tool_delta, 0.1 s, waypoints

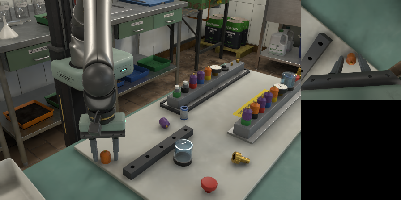R -120 511 624, 0 100 0, -100 0 -7, 43. Camera 542, 0 48 88, 100 0 0

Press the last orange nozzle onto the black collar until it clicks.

R500500500500500501500
